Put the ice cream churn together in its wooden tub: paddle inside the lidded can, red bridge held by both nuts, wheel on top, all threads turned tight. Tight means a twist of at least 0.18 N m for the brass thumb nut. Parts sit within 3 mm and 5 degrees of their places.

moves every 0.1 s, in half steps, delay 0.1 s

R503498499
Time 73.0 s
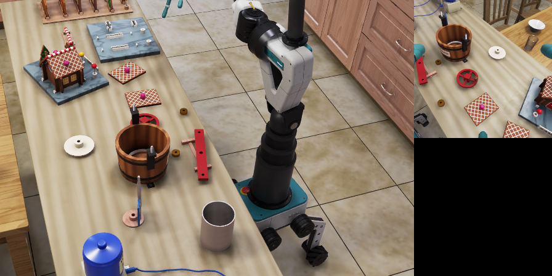C542 R475762712467559426426532559175t500404700i583548700m417548700e543780812

B500505501
B499516502
R506494494 B498532503
B497547505
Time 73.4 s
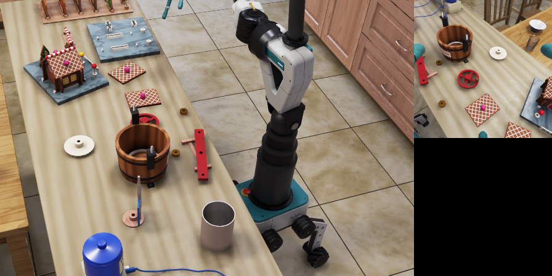C542 R476762710468559426426533558175t500404700i583548700m417548700e544780810

B496556506
B496559507
B496555506
B497546505
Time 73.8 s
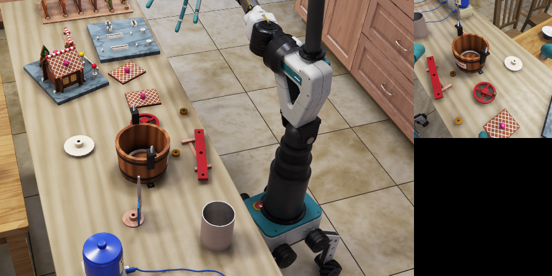C542 R490761685469559426424532557175t500404700i583548700m417548700e552779790

B498533504
B499518502
hold
hold
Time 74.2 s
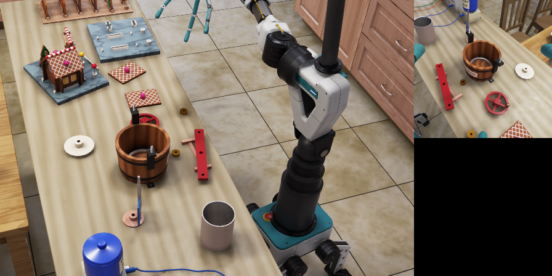C542 R497761673470559425424532556175t500404700i583548700m417548700e562780777

hold
hold
hold
hold
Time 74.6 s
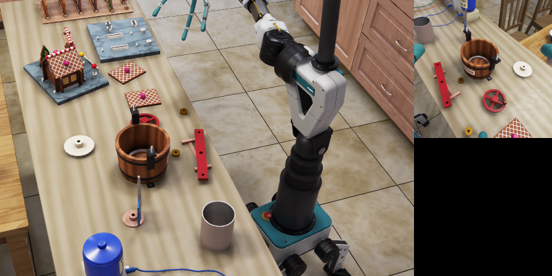C542 R495762676470559425424533556175t500404700i583548700m417548700e561780777

R508496491
hold
hold
hold
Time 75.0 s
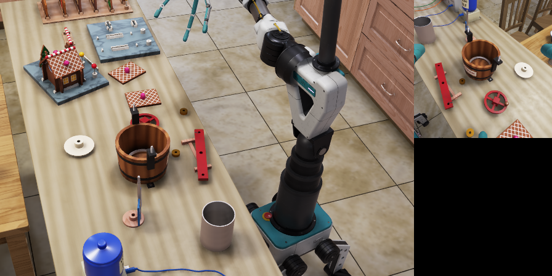C542 R496762674470559425424532556175t500404700i583548700m417548700e561780777

R507502483t500503500i498499500m502499500
R512508463t500508500i493496500m507496500
R519516432502500501500t500512500i490494500m510494500
R525520410506500501500t500511500i490494500m510495500
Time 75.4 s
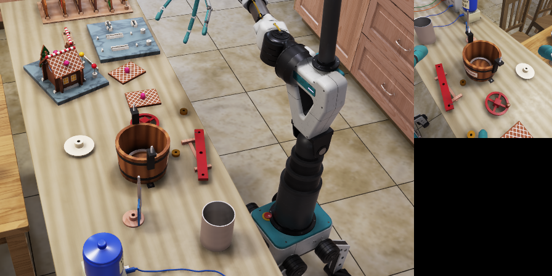C542 R497763671470559425424532556167t500410700i578545700m422545700e560780777

R530522390508500502500t500511500i491495500m510495500
R533522378511500502500t500511500i490495500m510495500
R533522378513500501500t500511500i491495500m509494500
R531522384515500502500t500511500i491494500m509494500
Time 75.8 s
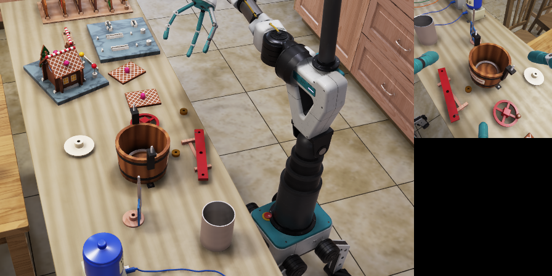C542 R501768652469563429424528558137t500426700i565538700m435538700e547776772

R529520385516502500500t500511500i491494500m509494500e307500370
R532520379518502501500t500501500i498499500m502499500e323480344
R536520372519500500500t500514500i482490500m517490500e350462333
R538524369521500501500t500502500i498499500m502499500e380450329
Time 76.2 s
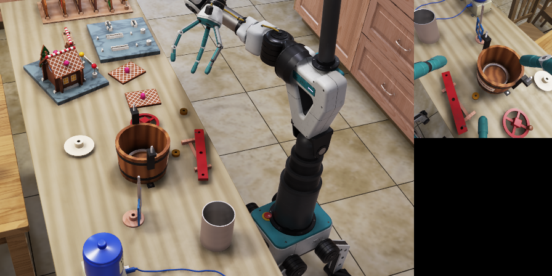C542 R506773632468570436424522561118t500435700i557533700m444532700e512775749

R535526370520500498500i499499500m501500500e407452331
R535528370520500498500t500497500i505503500m495503500e430452336
R534530371519498495500t500500499
R533532373519498495500
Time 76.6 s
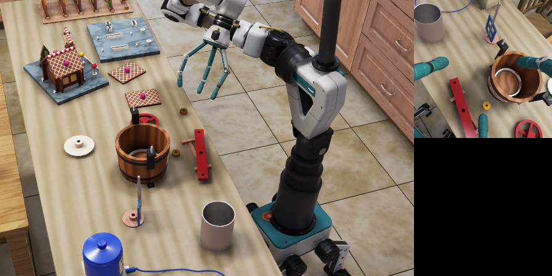C542 R511778610470578445424515564109t500439700i552530700m448530700e492765717

R532532375517498494500
R532534375518498492500
R532536375518498492500t500500501
R532540375519496491500
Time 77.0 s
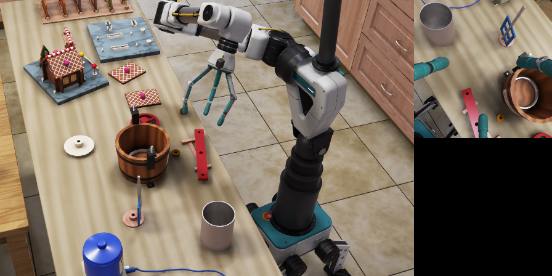C542 R517785588474585455424511564108t500440699i552530700m448530700e487759687

R531542377518496490500
R530544378516496489500
R530546378516496489500
R527550379517496487500
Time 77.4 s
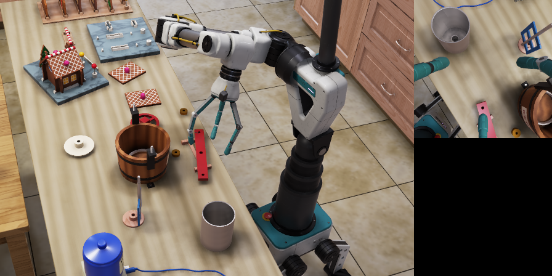C542 R522793566481592465424508564108t500440700i552530700m448530700e489758662

R529554380517496487500
R527558384514496488500
R526558392508498491500
R522560404506498494500
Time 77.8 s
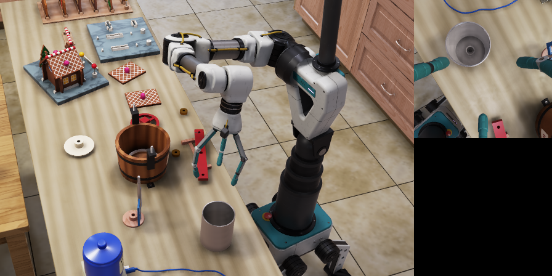C542 R527804546490596475423508563108t500440700i552530700m448530700e496761641

R519552425502498497500
R513542447
R508526470498500499500
hold
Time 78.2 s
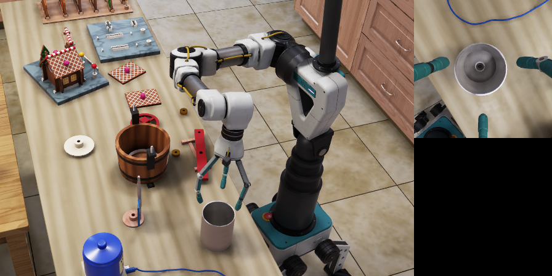C542 R530813533492597477422508563108t500440700i552530700m448530700e502766629

hold
hold
hold
hold
hold
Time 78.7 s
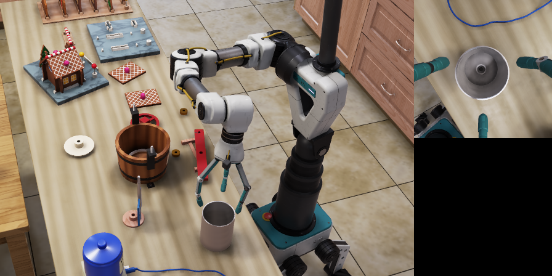C542 R530814532492597477423509563108t500440700i552530700m448530700e502767628

R505496499
hold
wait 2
R504500498t500499500
R501506494504500500500
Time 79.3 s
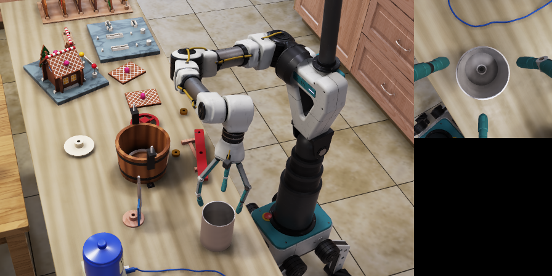C542 R530814532492597477423509563108t500440700i552530700m448530700e502767628

R502514489508500498500
R499522486517500494500
R498526483523500493500
R498528483527500490500
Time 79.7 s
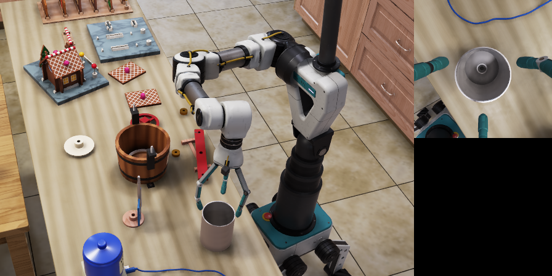C542 R530817531495598483423507563109t500439700i552530700m448530700e504767625

R499532486526500492500
R499534490520500493500
R499536495514500496500
R501534498
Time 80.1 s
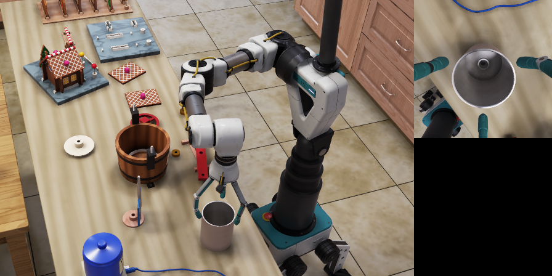C542 R530823529500600498423501564109t500439700i552530700m448530700e511769617

R503530499
R503518499
hold
hold
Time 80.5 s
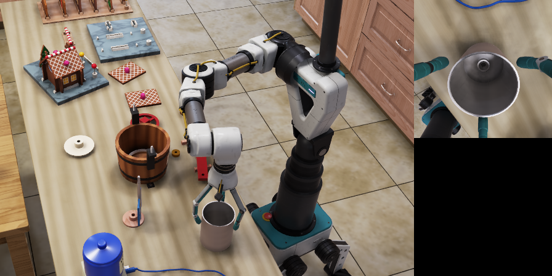C542 R529828529500600500423500564109t500439700i552530700m448530700e512772615

hold
Rt500502500i499499500m501499500
Rt500507500i494496500m506496500
Rt500511500i491495500m509495500
Rt500511500i490495500m510495500
Rt500500499i499500500m501500500
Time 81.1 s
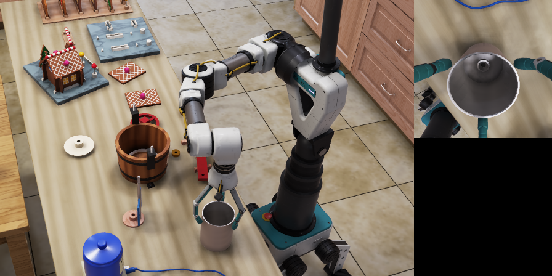C542 R529828529500600500423500564096t500446700i547527700m452527700e512772616

Rt500509498i487492498m514492498
Rt500520497i473484495m528484495
Rt500528496i464479492m537479492
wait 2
R503480502
R503460502
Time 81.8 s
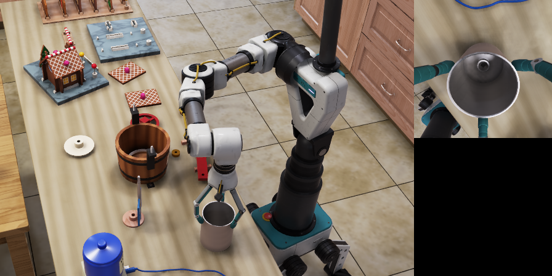C542 R529828529500600500423500564090t500449699i545525699m455526699e512772616

R503430502
R504406505e515434497
R503384511e520410502
R500372516e523400509
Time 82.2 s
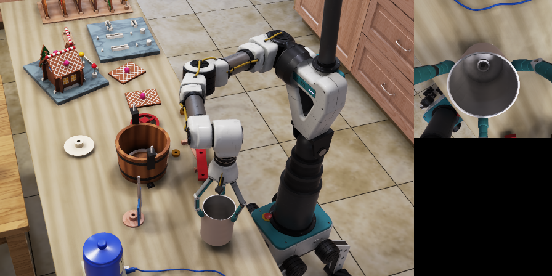C542 R529819530500600500423500564090t500449699i545525699m455526699e513766615

R499368525
R498372536e519408523
R492378549e512408539
R483384560i464481492m535478492e503416550
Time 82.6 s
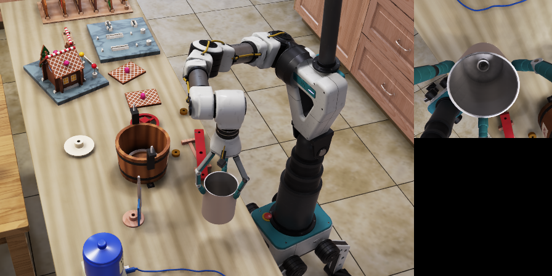C542 R529797533500600500423500564090t500449699i545525699m455526699e516749619

R477396575e492424565
R468410586e484432579
R458428596e474442591
R449444602e470452598
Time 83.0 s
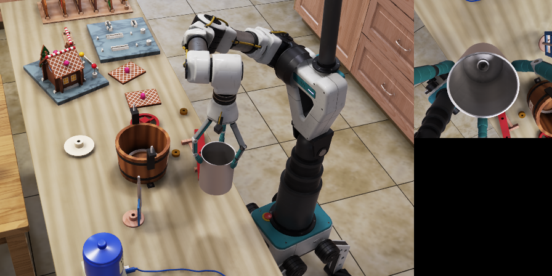C542 R525779545500600499423501564090t500449699i544526699m454526699e515734630

R440462606e466464601
R434476605e463480601
R427490601m537480492e459498597
R421500595
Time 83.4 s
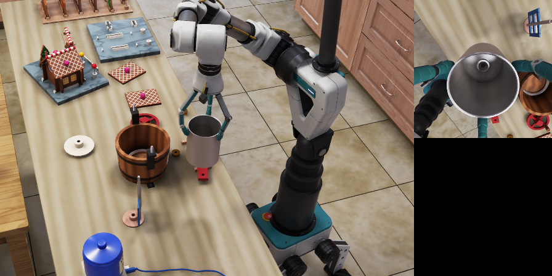C542 R514771564500600499423501564090t500449699i544526699m454526699e509727649

R417510590
R414518584
R410526577
R408532573
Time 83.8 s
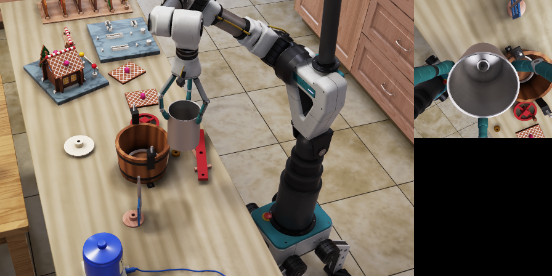C542 R499773581500600499423501564090t500449699i544526699m455526699e501730665

R408540566e474532564
R409548560i465479492
R417550551
R429550542
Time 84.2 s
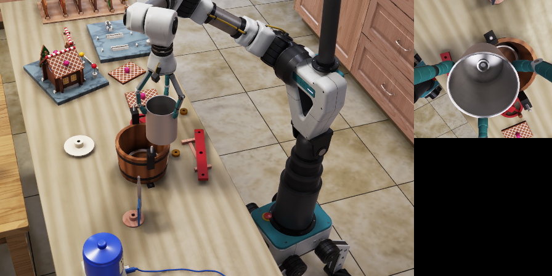C542 R482781593500600499423501564090t500449699i544526699m455526699e496736677

R449542531
R469528521
R488514512
hold
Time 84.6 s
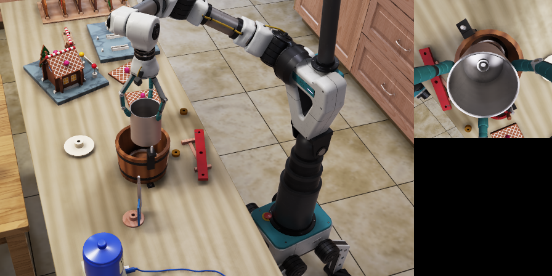C542 R471790599501600499423501564090t500449699i545525699m455526699e493741683

hold
hold
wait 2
Ri464481492m535478492
R504492500
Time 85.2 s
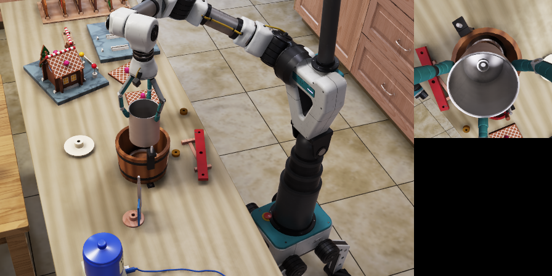C542 R470791600500600499423501564090t500449699i545525699m455526699e493742683

hold
hold
hold
R499506506
R495522513i465479492m537479492
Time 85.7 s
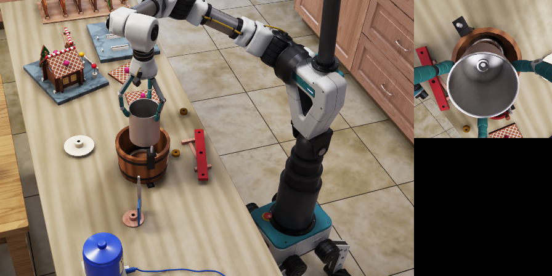C542 R470791600500600499423501564090t500449699i544526699m454526699e493742683

R494548515
R497566510
R501578503
R503580499
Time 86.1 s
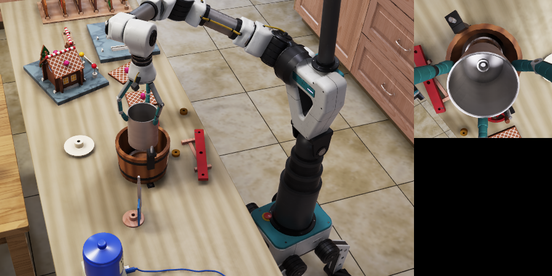C542 R469799602500600500423500564090t500449699i544525699m455526699e491745687

R504578500e488534512
R504570500e489532510
R504554500e493522508
R503538499
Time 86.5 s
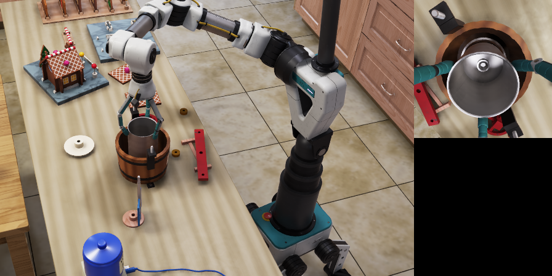C542 R468814602500600500423500564090t500449699i545525699m455526699e489752689

R504528500
R503524499
R503522499
R504518500
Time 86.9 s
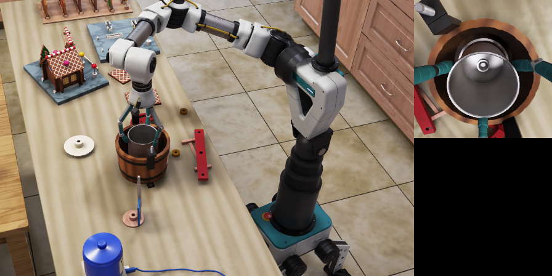C542 R468821602500600500423500564090t500449699i545525699m455526699e488754689

R505510499
hold
R503496499
hold
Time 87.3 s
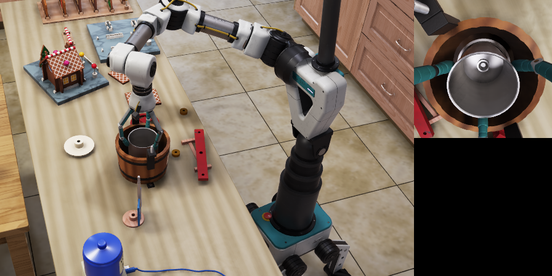C542 R468824602500600500423500564090t500449699i545525699m455526699e488756690

hold
R503498499t500513499i482490498m518489498
Rt500501500i500500501m500500501
Rt500499500i501500500m499500500
Rt500499500i501501500m499501500
Rt500498500i501501500m499501500
Rt500498500i502501500m498501500
Rt500494501i504502500m496502500
R503496499t500496501m497501500
Ri502501500m499501500
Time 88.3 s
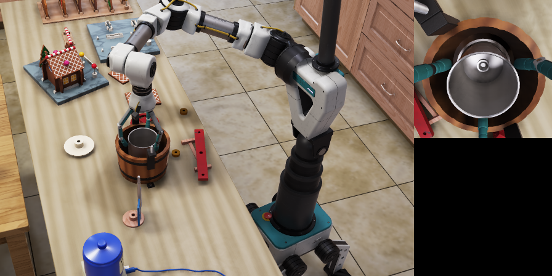C542 R468824602500600499423500564102t500443699i549528700m450529700e488756690

R503488499
R504472500
R506450494499496502500t500505500i495498500m504497500
R508428486499488506500t500511500i491495500m509495500
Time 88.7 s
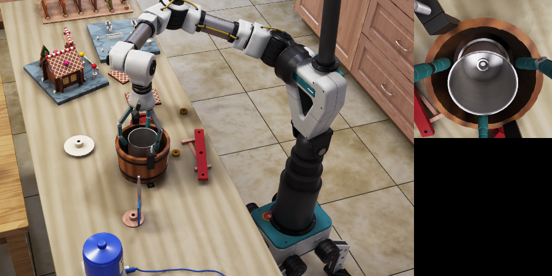C542 R468821603500600499423500564103t500442700i550529700m450529700e488755690

R513420475497478510500t500512500i490494500m510494500
R516424465495470513500t500512500i490494500m510494500
R518436457495464516500t500512500i490494500m510494500
R518448450496460519500t500512500i489494500m511494500
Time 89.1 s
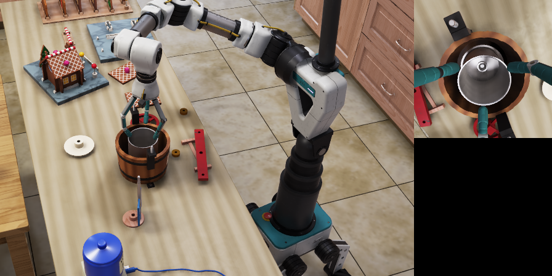C542 R470809598495600497415497553075t500457700i538522700m461522700e490750687

R519458444496460519500t500512500i489494500m511494500e509476473
R520466442496460519500t500512500i489494500m511494500e510474467
R522470439498460520500t500506500i490494500m511494500e509480468
R523474437499460521500t500508498i491494497m510494497e509484466
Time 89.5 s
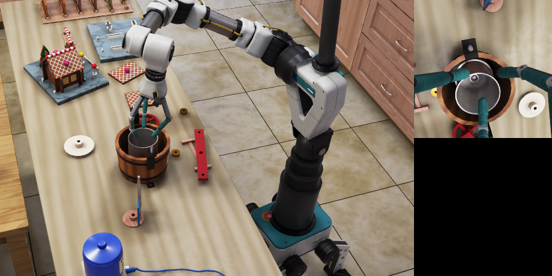C542 R472801588485599492405488530043t500473700i524514700m475514700e492745682

R522478434499460521500t500502500i498499500m502499500
R522482434499460521500t500505499i495497499m505497499
R521486436501462522500t500512496i485491495m515491495
R521490436503462523500t500502499i497498499m503498499
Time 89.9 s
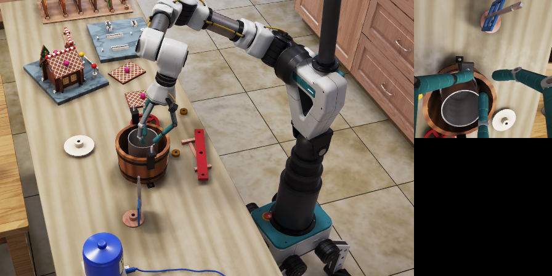C542 R475798576475596487403476506028t500479699i517510699m483510699e493742674

R521494433503462523500t500496502i506504502m494503502
R521498433505462524500
R519502432505462524500i505503502
R516506433506464525500
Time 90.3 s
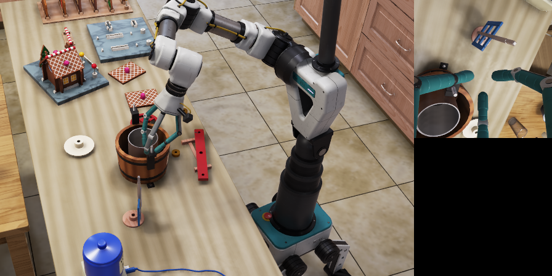C542 R477797564466592482409463483031t500478699i519511699m481511699e495740666

R513516431505466524500
R506528431507470520500
R498536441504478516500
R492534458503486511500
